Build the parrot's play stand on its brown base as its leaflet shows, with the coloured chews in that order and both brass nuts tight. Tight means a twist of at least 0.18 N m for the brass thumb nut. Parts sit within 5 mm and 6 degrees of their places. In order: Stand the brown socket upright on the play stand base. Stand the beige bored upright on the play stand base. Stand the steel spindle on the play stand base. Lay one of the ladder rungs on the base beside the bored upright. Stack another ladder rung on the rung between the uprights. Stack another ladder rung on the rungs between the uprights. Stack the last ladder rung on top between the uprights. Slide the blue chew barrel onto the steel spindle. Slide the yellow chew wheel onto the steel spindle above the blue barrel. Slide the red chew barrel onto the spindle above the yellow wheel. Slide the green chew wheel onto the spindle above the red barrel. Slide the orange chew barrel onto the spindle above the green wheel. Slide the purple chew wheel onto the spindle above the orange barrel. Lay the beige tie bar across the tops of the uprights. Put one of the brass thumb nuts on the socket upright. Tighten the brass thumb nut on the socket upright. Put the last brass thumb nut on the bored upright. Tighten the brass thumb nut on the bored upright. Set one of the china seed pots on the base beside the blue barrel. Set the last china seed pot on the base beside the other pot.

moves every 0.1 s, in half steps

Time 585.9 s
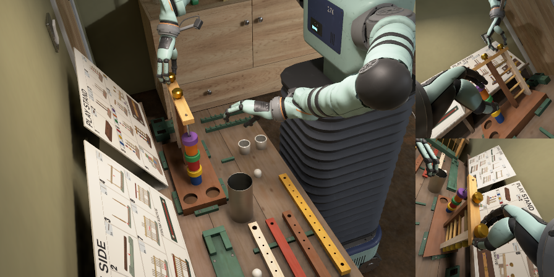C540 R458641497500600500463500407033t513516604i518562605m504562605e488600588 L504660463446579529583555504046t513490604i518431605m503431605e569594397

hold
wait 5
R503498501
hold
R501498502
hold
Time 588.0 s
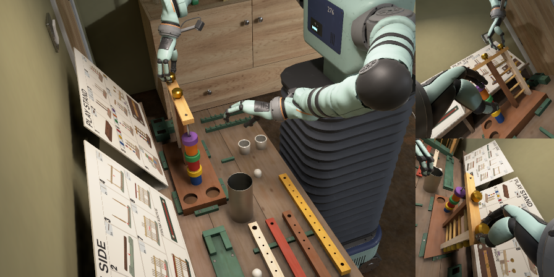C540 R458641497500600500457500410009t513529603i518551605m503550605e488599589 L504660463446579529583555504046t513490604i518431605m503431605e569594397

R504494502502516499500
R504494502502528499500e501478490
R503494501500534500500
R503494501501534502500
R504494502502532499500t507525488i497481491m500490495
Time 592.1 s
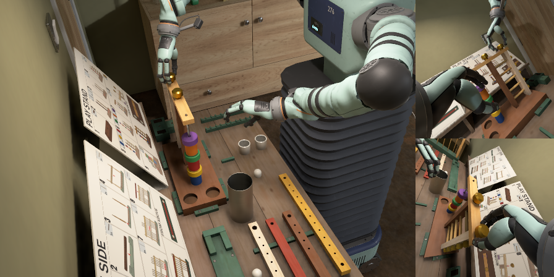C540 R458641497501600500464500407033t512517604i518562606m504563605e488599588 L504660463446579529583555504046t513490604i518431605m503431605e569594397

hold
hold
R501498502
R500500500
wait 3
R502498503501502502500t500505500i500493500m500495500
R503498505501504502500t500511500i500488500m500489500
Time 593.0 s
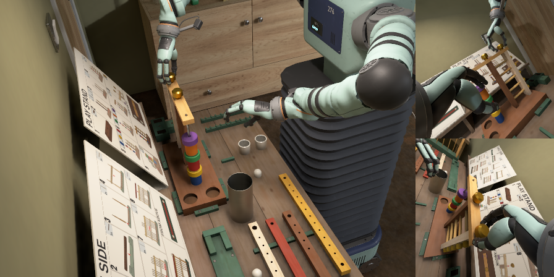C540 R458641497500600500463500407030t512518604i518560606m504561605e488599588 L504660463446579529583555504046t513490604i518431605m503431605e569594397

R502498503501504502500t500511500i500488500m500488500
R501496502500504500500t500509500m500493500
R501496502500504500500t500499500i500499499m500495500
R502498503500506500500t501507497i499492497m500498499
Rt503523491i498482493m500494497
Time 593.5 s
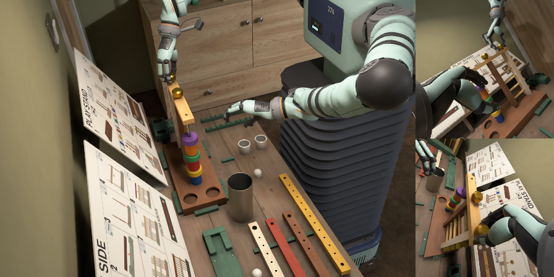C540 R458641497500600501459501409014t512525605i518551605m503551606e488598588 L504660463446579529583555504046t513490604i518431605m503431605e569594397

R502496503500504500500t505535482i498475488m501490494
R502496503500506500500t506536480i499473487m501488494
R504494502500508500500i499473486
R504494502500516500500t505534481
R504494502500526500500m500487494
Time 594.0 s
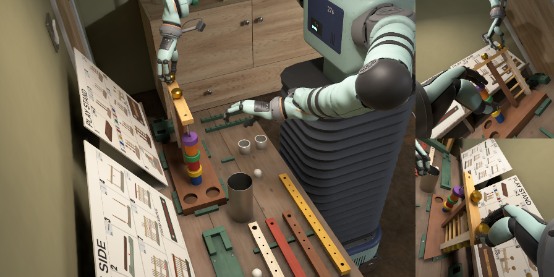C540 R458641497500600500454500411009t512529603i518550605m504551605e488598589 L504660463446579529583555504046t513490604i518431605m503431605e569594397

R504494502503532501500t506533481
R504494502503534501500
R503494501502534499500t509532482i498475487
R503494501502534499500t510531483
R504494502502534499500
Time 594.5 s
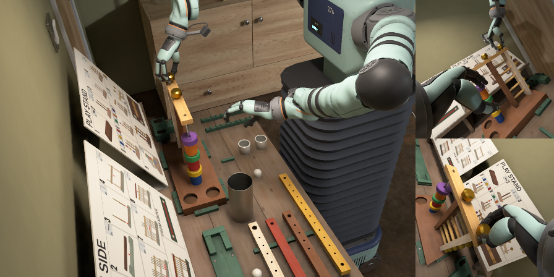C540 R458642496499600499427499431008t507530603i519549605m503552605e488593586 L504660463446579529583555504046t513490604i518431605m503431605e569594397

R505494504502532499500t512530484i498477488m501487493
R502492503502520499500e501480480
R502492503e501486487
Rt513531483i498477488
hold
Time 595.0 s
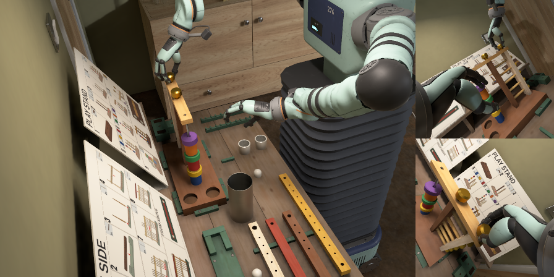C540 R458642496499600499418499442008t507530603i518549605m502552605e489590584 L504660463446579529583555504046t513490604i518431605m503431605e569594397

Rt511525488i498482491m502489495 L503500505t500502500i500498500m500498500
R504494502t504509498i499493498m501496499 L505510514494504494500t500507500i500493500m500493500
R504496502t500499500i499500500m500501500 L506522527489510488500
R502494503503502498500t500499500i499501500m499501500 L507532539483516482500
Rt501499500i499502500m499502500 L507540546481518479500
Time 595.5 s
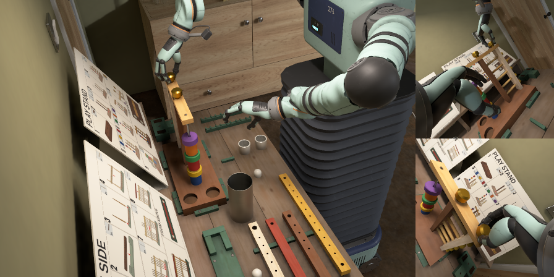C540 R458641496500600500418500442013t506527603i519551605m502553605e489590584 L505666468455585526587548494059t512496604i518425605m503425605e562594400

Rt501499500i500502500m500502500 L506544549480518477500
R502498503t502496500i500506500m500505500 L507544550479520476500
R502498503t504488501i500513500m501510500 L506544549479520476500
R502496503t505487501i499516499m501510500 L506544549479520476500
Rt504491501i499509500 L507544550479520476500e430478586
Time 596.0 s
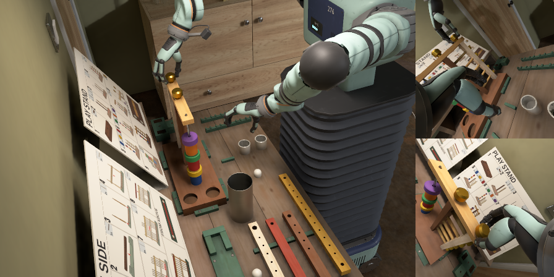C540 R458641497500600501418501443034t510517604i519563605m503563605e489590583 L507679481479597515592524470060t512497604i518424605m503424605e544591415

Ri499502500e499504498 L509546552480520477500e419454630
R504480502 L508552548481518479500e420446672
R503462505 L505556540482516481500e440466680
R505458511497500499500 L503552527487510487500e465500620
R512464518 L506546513493504493500
